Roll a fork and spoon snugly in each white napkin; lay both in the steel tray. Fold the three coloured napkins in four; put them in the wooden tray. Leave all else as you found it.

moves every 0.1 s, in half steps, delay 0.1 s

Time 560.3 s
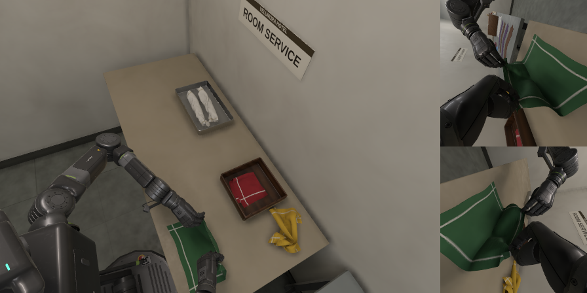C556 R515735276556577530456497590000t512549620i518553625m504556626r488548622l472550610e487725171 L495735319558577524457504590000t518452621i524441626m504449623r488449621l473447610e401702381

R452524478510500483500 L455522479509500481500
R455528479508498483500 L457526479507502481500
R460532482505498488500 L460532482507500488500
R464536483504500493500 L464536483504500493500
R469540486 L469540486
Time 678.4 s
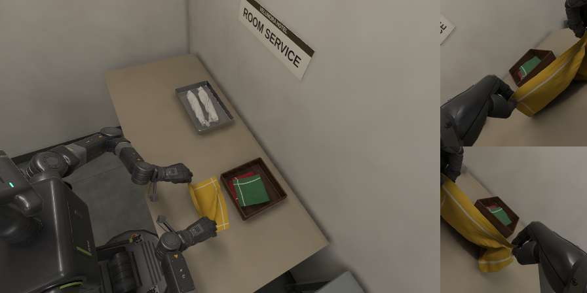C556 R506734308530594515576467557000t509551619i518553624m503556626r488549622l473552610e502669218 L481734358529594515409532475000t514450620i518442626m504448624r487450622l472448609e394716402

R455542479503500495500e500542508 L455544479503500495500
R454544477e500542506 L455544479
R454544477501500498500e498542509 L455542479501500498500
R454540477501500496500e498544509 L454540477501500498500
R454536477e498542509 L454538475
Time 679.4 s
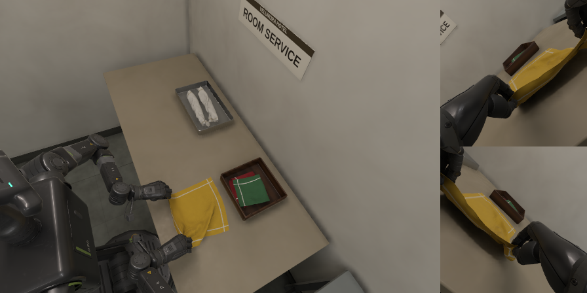C556 R483754297534593516574463556000t509551619i518553624m503556626r488549622l473552610e500692221 L458754347533593517410537475000t514450620i518442626m504448624r487450622l472448609e374726397

R490506494 L488504495
hold
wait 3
L502500499
R502500499 L504500501
hold
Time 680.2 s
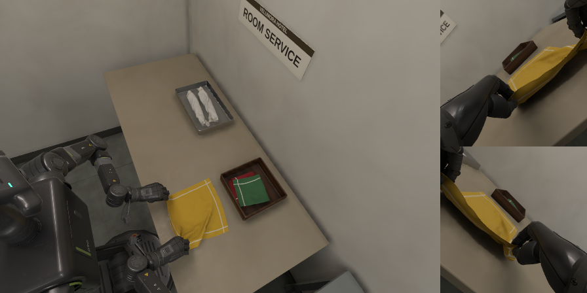C556 R481755296534593516574463556000t509551619i518553624m503556626r488549622l473552610e499695220 L456755346533593517410536475000t514449620i518442626m504448624r487450622l472449609e372727397

hold
hold
R498494499501500502500 L498494499
R493488496499500502500 L496490499499500502500
R488482493497500505500 L496484499497500505500
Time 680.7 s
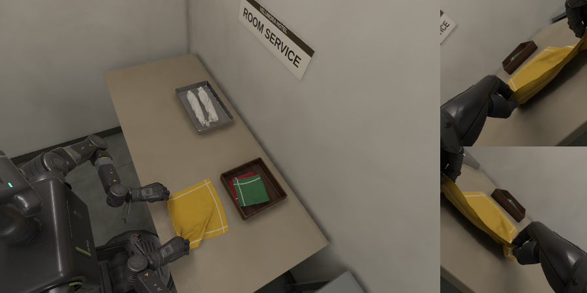C556 R481755296534593516574463556000t509551619i518553624m503556626r488549622l473552610e499695220 L457755346533593517410536475000t514449620i518442626m504448624r487450622l472449609e372727397

R486478494497498505500 L494478500497500505500
R491482496499500504500 L494474500497500505500e515492508
R496490499499500502500 L496480501497500505500
L500488500
hold
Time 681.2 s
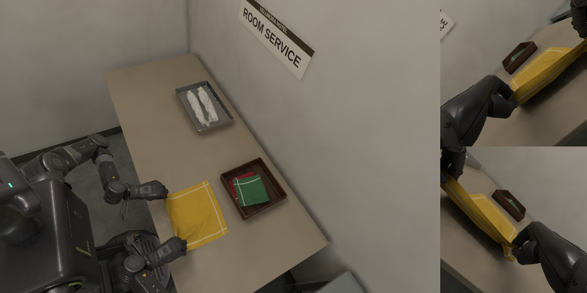C556 R479751295530594515576467556000t509551619i518553624m503556626r488549622l473552610e499694219 L455750346529595514409532474000t514449620i518442626m504448624r487450622l472449609e375726398

hold
R507494502499500504500 L507494502499502504500
R514486506498500507500 L514488506498502507500
R523476508496500509500e508460490 L524480510498500507500
R528470511495500512500e508452490 L528476513496500507500
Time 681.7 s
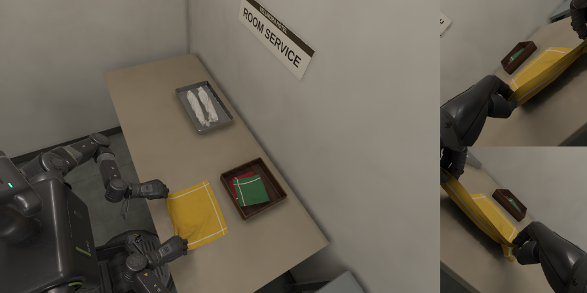C556 R480750295528595514576469557000t509551619i518553624m503556626r488549622l473552610e500691218 L456748347527596513408529475000t514449620i518442626m504448624r487450622l472449609e377725399

R535466513493500512500e506448486 L534472518494500510500
R537464515494500514500e502448485 L536472519495500512500
R540462516494500514500 L540472518495500512500
R538460517494500514500 L540472518495500512500
R538460517493500512500 L538474519494500514500
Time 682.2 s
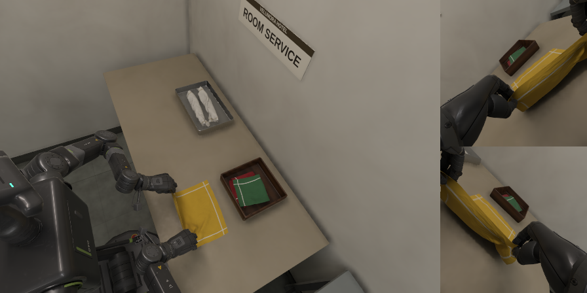C556 R488741299517598508579482558000t509551619i518553624m503556626r488549622l473552610e501678215 L465742351518598509406519474000t515449620i518442626m504448624r487450622l472449609e387721401

R538460519493500512500 L536474519494500514500
R538466519495500512500 L536478519494500514500
R538476519495500512500e501466502 L536484519492500515500
R540490518494500514500 L538494519492500515500
R540502518492500517500 L538504519492500515500
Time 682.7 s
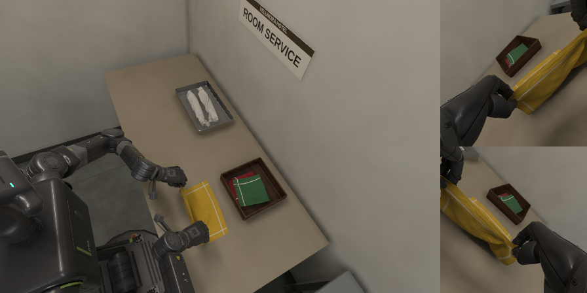C556 R498733303505600503581494559000t509551619i518553624m503556626r488549622l473552610e501668214 L475737356504600502404505473000t515449620i518442626m504448624r487450622l472449609e397717401

R541514520492500517500 L538516519492500517500
R543524521492500517500 L539522520492500517500
R543530519490500517500 L538526519492500517500
R541532520490500517500 L538528519490500517500e528490490
R540534518492500517500 L536530519490500517500
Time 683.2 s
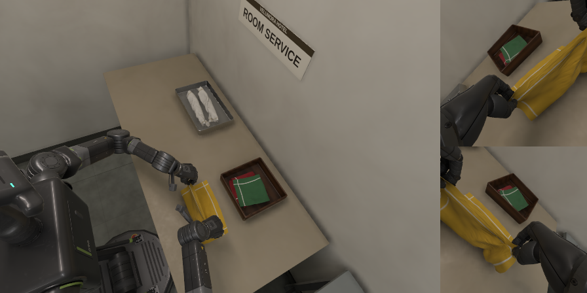C556 R509738308489599495580512558000t509551619i518553624m503556626r488549622l473552610e502668219 L485741360489599495405488473000t515449620i518442626m504448624r487450622l472449609e405715399

R540538518492500517500 L536532519492500517500
R540540518494500514500 L535536515492500517500
R538538519493500512500 L535534515494500514500
R533534516494500510500 L529530515495500512500
R528530513496500507500 L524526512496500509500
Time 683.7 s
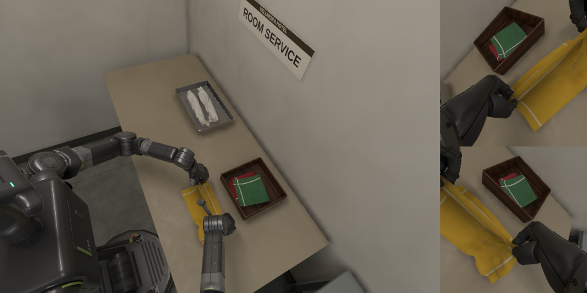C556 R520748313474596488577528557000t508551619i518553624m503556626r488549622l473552610e504673229 L495750365473595487408470475000t515449620i518442626m504448624r487450622l472449609e413714394

R524526512498500507500e501514533 L521520509496500509500
R520524511497500505500 L517518510496500507500
R517518508499500502500 L513516509497500505500
R510514506499500502500 L510512506499500502500
R505508503 L507506502
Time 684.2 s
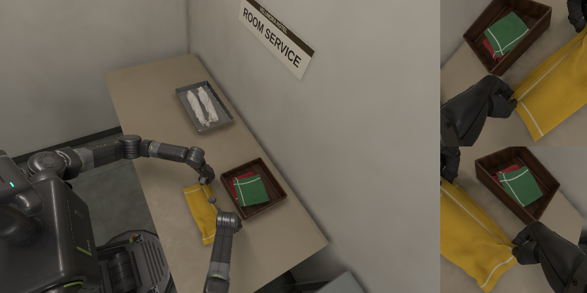C556 R526755316468594485575534556000t508551619i518553624m503556626r488549622l473552610e504677237 L500757368465592483411462476000t515449620i518442626m504448624r487450622l472449609e419713390

R502506501 L502502501500500500500
L500500500
R500498500
hold
hold
hold
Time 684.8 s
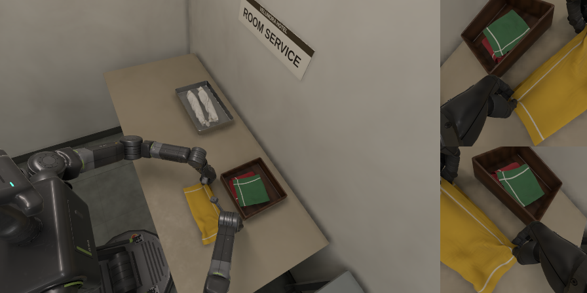C556 R528757317468593485575535556000t508551619i518553624m503556626r488549622l473552610e504678238 L501758368465592483411462476000t515449620i518441626m504448624r487450622l472449609e420713389

hold
L496496499
R495496497
L496498499
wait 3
R501504502499500502500 L503502503499500502500
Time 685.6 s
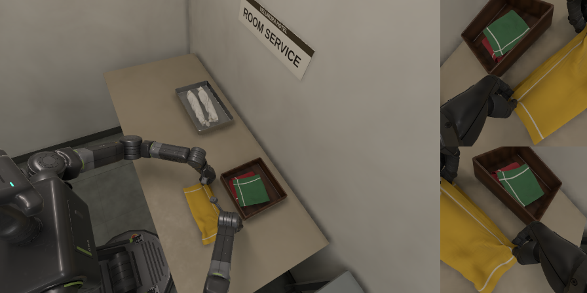C556 R527757317468593485575535556000t508551619i518553624m503556626r488549622l473552610e504678238 L501758368465592483411462476000t515449620i518441626m504448624r487450622l472449609e420713390

R502512501 L508506506497500505500
R504516501499500504500 L510510506497500505500
R504514501497500505500 L510512506499500504500
R502512499 L507512504499500504500
R500512500499498502500 L505512505497500503500
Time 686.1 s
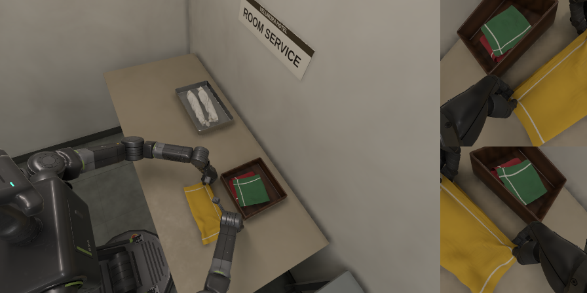C556 R528760317465592483574538555000t508551619i518553624m503556626r488549622l473552610e504680240 L503760369462591482412458476000t515449620i518441626m504448624r487450622l472449609e423712388

Rt509510495i502489495m501492496r500502500l500502500 Lt503490495i502516494m500503498r500498500l500498500
Rt507496502i503497499m501498498r500506500l500505500 L500500500500500500500t501504501i502508497m500498500r500494500l500494500
Rt506486505i502504501m501501499r500507500l500506500 Lt500514504i501502499m500495501r500493500l499493500
Rt506484505i502506501m501502499r500507500 Lt498516505i500501499m500494501r500493500l500494500
Rt507482505i501507501l500505500 L498496501t498517505m500493502r500496500l500496500
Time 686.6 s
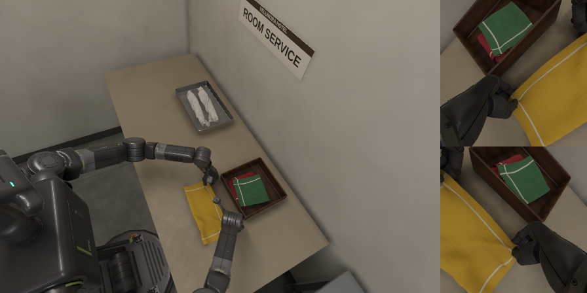C556 R528762317464592482573540556000t510550620i520552624m504557626r488554622l473556609e503682241 L504762370460590481413456477000t516451620i521441626m504447624r487445622l472444609e424712386

Rt504489502i501505501m500502500r500503500l500504500 Lt499510502i500498500m500495501r500496500l500496500
R500496500t501494500i500505500m500504500r500505500l500506500 Lt500505500i500496500m500496500r500496500l500495500
R500494500t499499500i500503500r500504500 L500494500t501501500m500498500r500498500l500497500
R501492502t499497500i500505500m500506500r500506500l500506500 L500492500t501503500i500494501m500495500r500495500l500494500
R501492502t499498500i500503500m500503500r500503500l500503500 L500492500t500502500i500497500m500498500r500497500l500497500
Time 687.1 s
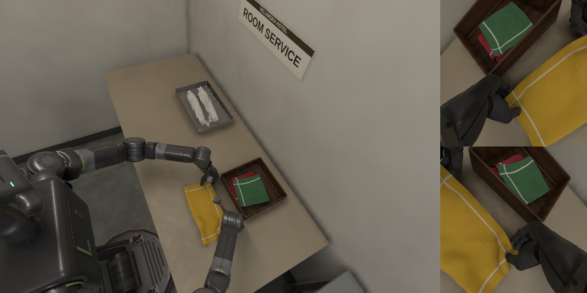C556 R529761317464592482573540556015t516531624i521561625m504561625r488561622l473563610e503681241 L504762370460590481413456477014t515468625i521440625m504439625r487439622l472437609e424712386

R502492501t500494500i500506500m500506500r500506500l500506500 L502492499t500506500i500494500m500494500r500493500l500493500
R502490501t500498500i500502500m500502500r500502500l500502500 L502490501t500501500i500499500m500499500r500499500l500499500
R502488501t500495500i500505500m500505500r500505500l500505500 L505486503t500505500i500494500m500494500r500495500l500495500
R502486501 L505486503i500496500m500496500
R502488499 L502490499
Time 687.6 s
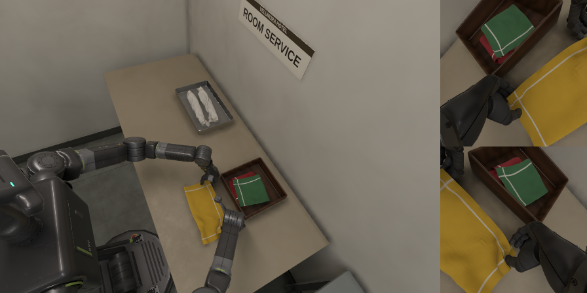C556 R530760318464592482573540556026t515527624i521567625m504567625r488567622l473569610e503681242 L505760370460590481413456477024t515473625i521434625m504433625r487433622l473431609e425711386

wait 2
R498498501 L498498501
Rl500501500 Lt500501500
R498496501 L498494501
R498492499 L501490502
R499488498 L503484503
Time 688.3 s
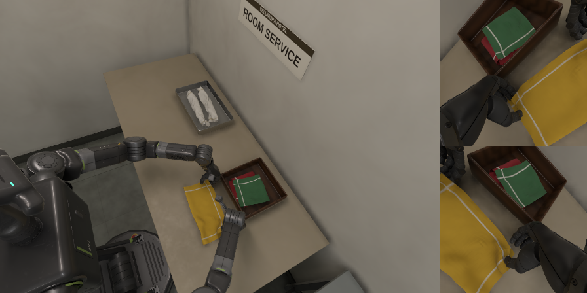C556 R530758318464592482573540556031t515524624i521570625m504570625r488570622l473573610e504680242 L506758371460590481413456477031t515476625i521430625m504430625r487430622l473428609e426710386

R500486500t500499500m500501500r500501500 L503480503500502500500i500499500m500499500r500499500l500499500
R500484500502494499500 L503476503499508496500
R498482501505486496500i500501500 L501474504500514492500t500501500
R498480501507480494500 L499472502499520490500
R496480501509476493500 L496470499499524490500
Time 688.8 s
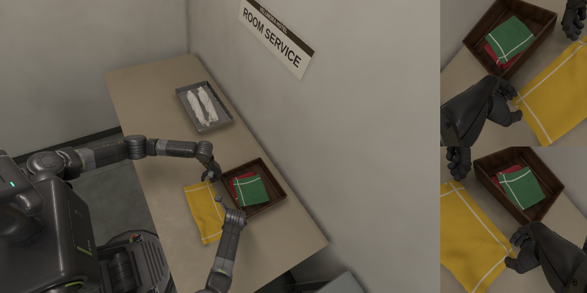C556 R531755318466593482570537561033t515523624i521571625m504571625r488571622l473573610e504679240 L507753372462591483410460483033t515477625i521429625m504429625r487429622l473427609e426708387

R496482499509474495500e502494485 L493470498499526488500
R498484499509474495500t500499500r500501500l500501500 L493472496499526488500r500499500l500499500
R498482499509474493500 L490476494499526488500
R496482501509476493500 L488476493499524488500
R498488499505484496500 L490484494500516492500
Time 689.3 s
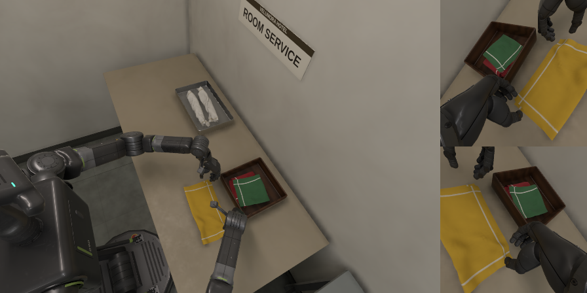C556 R531751318476595483555528578034t515522624i521571625m504571625r488572622l473573610e504678236 L506746371469595491405470506033t515477625i521429625m504429625r487428622l473426609e422708391

R498494501
hold
hold
hold
R496494501502496499500m500501500 L493496496500504500500
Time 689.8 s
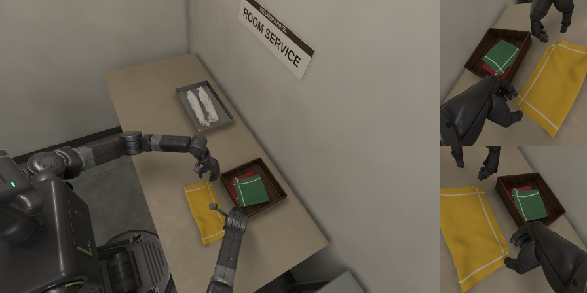C556 R531750318477596483552527581034t515522624i521571625m504571625r488572622l473574610e504678235 L505745371471595492405472510033t515477625i521429625m504429625r487428622l473426609e421708393

R493490506504490499500i500501500l500501500 L485494490499510498500
R492490510505486496500 L477494485498516494500
R490490515505484496500t500499500m500501500r500501500 L474494482498520492500i500499500m500499500
R486490518505480496500 L471494477496524493500
R485492521507476496500l500501500 L469494471496528493500t500501500l500499500e478504512
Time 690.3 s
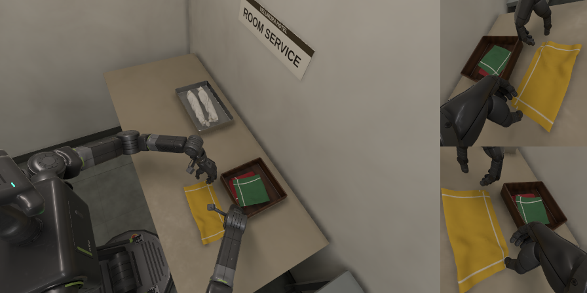C556 R529748321481597484543523588035t515522624i521572625m504572625r488573622l473574610e504678235 L501744368474596495406476523034t515477625i521429625m504429625r487428622l473426609e418710394

R484496523508474498500 L469494469498528492500
R484496523508474498500t500499500i500501500m500501500 L472496466498528492500
R485498523507476496500 L475498463497528490500
R485500523509476495500r500501500 L479500460495528491500t501501500i500499500m500499500r500499500
R483502521509474495500 L481504462496528493500
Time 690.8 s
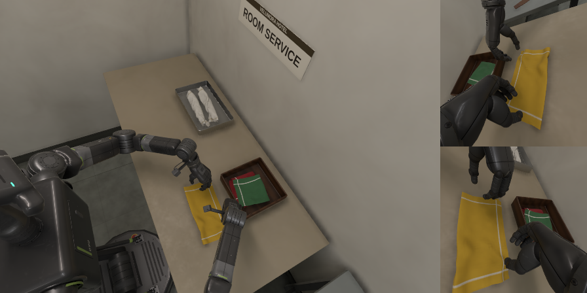C556 R526747328487598487522515596037t515521624i522573625m504573625r488573622l473575610e504681237 L494744359481598498413484547035t514478625i521428625m504428625r487428622l473425609e412712396

R485502521507474496500t500499500i499501500l500501500 L485504461498530492500l500499500
R485502523508474498500e497512519 L488506458497530490500
R483504521508476498500i500501500m500501500e499508519 L491508459495528491500t500501500r500499500
R485504521507476496500e497514518 L495510458495528491500
R485506521507474496500t501499500r500501500l500501500e495518518 L497512459498528492500i500499500m500499500
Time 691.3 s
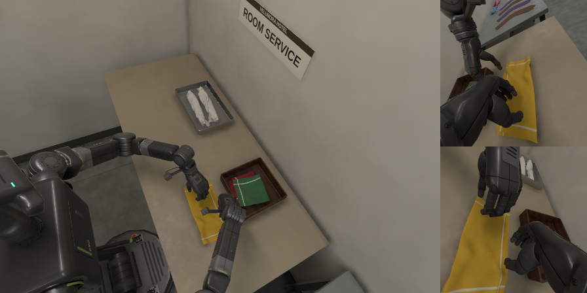C556 R522749334493599492499508600039t514520624i521574625m504574625r488574622l473576610e503684241 L491746349488599499428492569037t515479625i521427625m504427625r487427622l473424609e411715395

R485506521509474495500 L500514461498528492500
R485510521510474497500i500501500 L502516460497530490500l500499500
R487510520508476498500 L505516464497530490500
R484512519507476496500t500499500m500501500r500501500l500501500 L507518467495528491500t500501500r500499500
R488510516507478496500 L509518471496524493500
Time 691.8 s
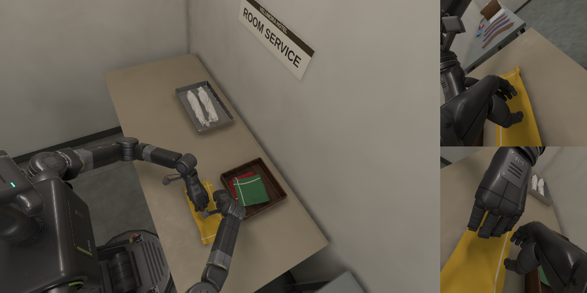C556 R519752340497600498476501597040t515519624i521575625m504574625r488575622l473577610e502690247 L492751339496600499448499586038t515480625i521426625m504426625r487426622l473424609e414718391

R491510511505482496500 L506516476498520494500i500499500m500499500
R492506508504486499500 L505510482498516494500
R493504506504490499500 L503506487499512496500
L500504494499506498500
hold
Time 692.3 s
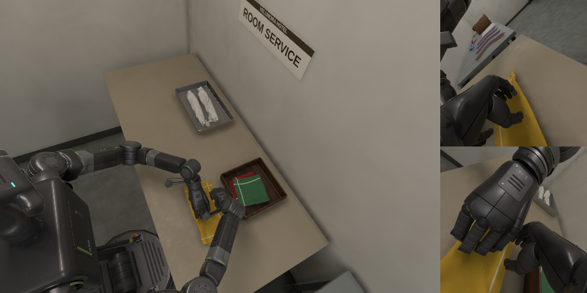C556 R517754343499600502463498593041t515519624i521575625m504575625r487576622l472578610e500693250 L494754334500600497462502593040t515480625i521425625m504425626r487425622l473424609e417719387

hold
hold
R498510499 L500508500t500501500i500499500m500499500r500499500l500499500
R498524499 L500522500
R498530499 L498528499
R498526499 L498528499t500501500
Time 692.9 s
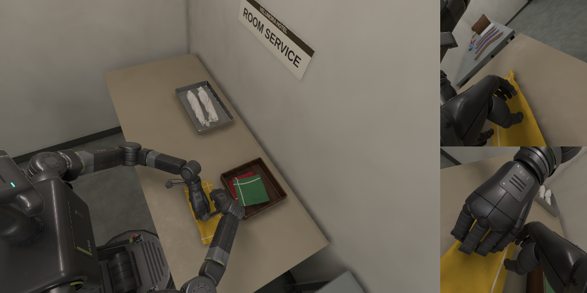C556 R517758343499600502463498593042t515519624i521575625m504575625r487576622l472578610e500695251 L495758334500600497462503593041t515481625i521425625m504425626r487425622l473423609e417720386

R498528499499498498500 L498528499
R498526499 L500524500
R496514499 L500514500
R498504499
hold
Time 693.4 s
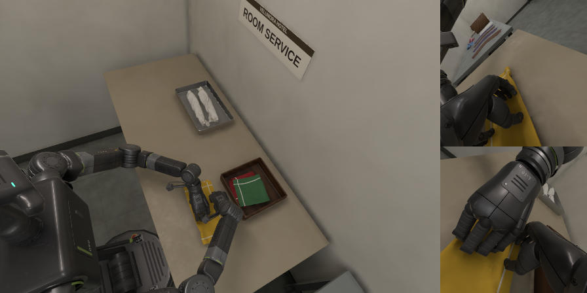C556 R517764343500600502462498593042t515519624i521575625m504575625r487576622l472578610e498699252 L495764334500600497462503593042t515482625i521425625m504424626r487424622l473423609e416723384

L498498499
hold
R500500500 L498502499
R500502500 L498504499
R498504499 L498506499
R498506499 L500506500
R498506499 L500508500
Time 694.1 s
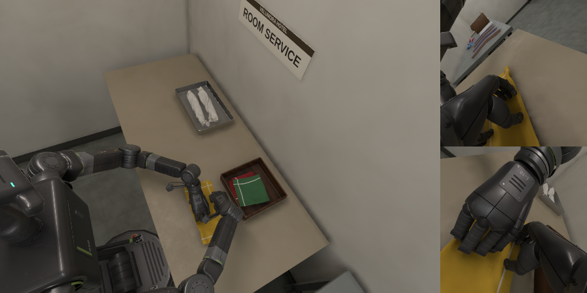C556 R517764343500600502462498593042t515518624i521575625m504575625r487576622l472578610e498699252 L495764334501600497462503593042t515482624i521425625m504424626r487424622l473423609e416723384

hold
L498506501
Rt500502500i500499500m500498500r500498500l500499500 Lt500498500i500502500m500502500r500502500l500501500
Rt500506500i500497500m500499500r500494500l500494500 Lt500494499i500503499m500502499r500506500l500506500
Rt500511498i500494499m500497499 Lt501488498i500506499m500504499
R498506499501500502500t501515497i500493499m500497499 Lt501484497i499507499m500504499
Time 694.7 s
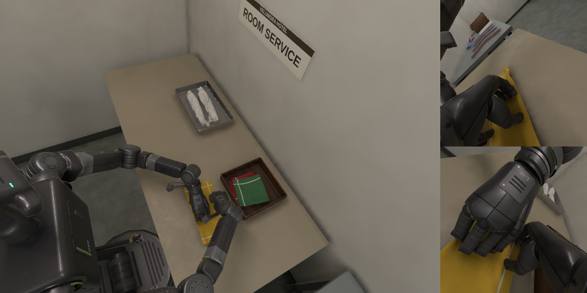C556 R517764343500600501462499593040t515519624i521574625m504574625r487573622l472576610e498699253 L495764334501600498462502593040t515481624i521426625m504426625r487427622l473424609e416723384

Rt501515497i499493499m500495499r500497500l500497500 Lt501485497i499507499m500504499r500502500
R497504497r500497500l500497500 Lt501488497i500507499m500505499r500503500l499503500
Rt500503500i500496500m500497500r500496500l500496500 L496504501t500496500i500504500m500504500r500504500l499504500
R499504496t500498501i500499500m500498501r500496500l500496500 L496504501t500502501i500501500r500504500l500504500
Rt499495502 L496506501t499505502i500499501r500504500l500504500
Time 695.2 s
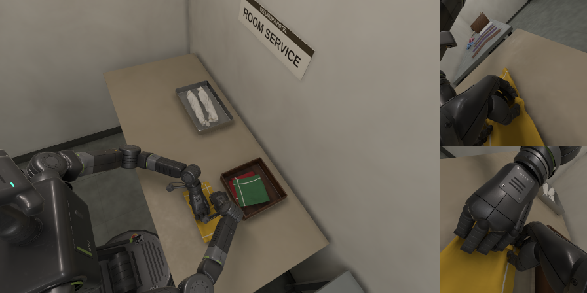C556 R517765343499600502462498593016t516536621i521565624m504569624r488567622l472569610e498699253 L495765334501600497462503593014t516463621i521436624m504432624r487433622l472431609e416723384

R499506496r500497500l500497500 L496506501502500499500t499505502m500501501l500503500
Rt499495502i500501501 Lt500505502
R499508496 Lr500502500l500502500
L497508503t500504501
Rt500494501i500502500r500501500l500501500 Lt500505501i500498501r500499500l500499500
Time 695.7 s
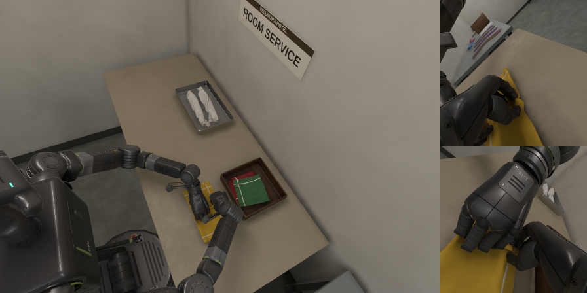C556 R517764343499600502462498593018t516533623i521565625m504567625r488563622l472565610e498700253 L495765334502600497462503593017t516467623i521436624m504433625r487438622l472436609e416723384

Rt500492501i500503500m500502500r500505500l500505500 Lt500507502i500496501m500498501r500495500l500495500
R499508496t500491502i500504501m500502501r500507500l500507500 Lt500509502i500495501m500497501r500492500l500492500
Ri500504501m500502501
R499506496t499491502m500502501 L497508503t500510501i501495500m500497500
Rt499491501i501503500 Lt499510501
Rt499491501 Lt500510501
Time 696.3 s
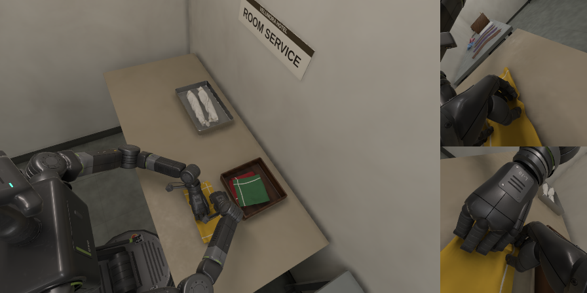C556 R517764343500600502462498593026t515528624i521569626m504569625r488570622l472572610e498699253 L495765334502600497462503593024t515471623i521432625m504431625r487430622l473428609e416723384

Rt500494501i500498500m500499500r500498500l500498500 L498506501t500505502i500501501m500501501r500502500l500502500
Rt500502500r500494500l500495500 Lt500499500i500501500m500501500r500504500l500504500
R500508494t501509498i499495499m500498499l500494500 L497506503t501489498i500505499m500503499
Rt501514497i500493498m500497499 L497508503t502479494i499510497m500506498r500504500l500504500
Rt501516496i500492498m500496499 Lt502478493i499511497m500506498
